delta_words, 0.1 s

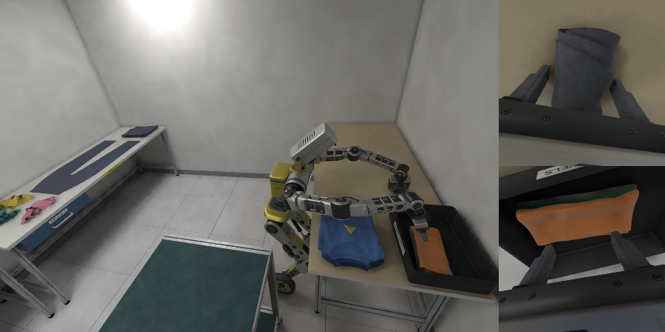R 686 935 748, 40 92 -2, 23 -8 97, 82. L 865 1087 1239, 23 92 32, 94 -13 -31, 90. Base. Camera 1913, -7 54 84, 99 13 0

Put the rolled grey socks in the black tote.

R right 0 tipaway 0 L left 1 down 1 tipaway 0 close 7 B500500500
